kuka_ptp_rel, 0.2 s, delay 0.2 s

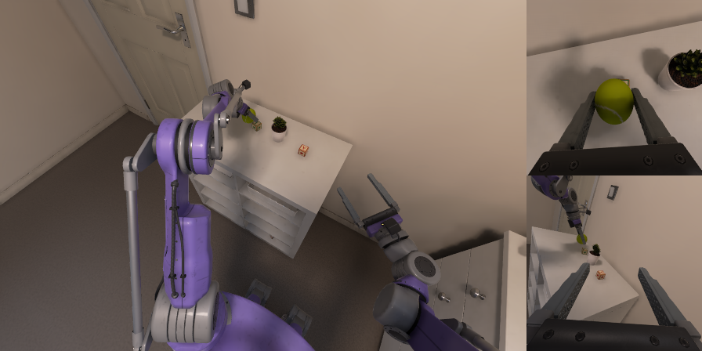R joints 5 7 148 92 54 65, 418 -22 998, 65 76 -7, 74 -60 31, 80. L joints 31 39 113 27 58 135, 614 474 856, 54 -6 -84, -11 -99 0, 56. Torso joints 277. Camera 18 36 1540, 45 28 -85, 53 -85 0

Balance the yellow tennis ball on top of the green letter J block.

L: PTP_REL {A1 -0.57, A2 1.49, A3 0.64, A4 -0.33, A5 -0.25, A6 0.61}
L: GRIP(53.6)
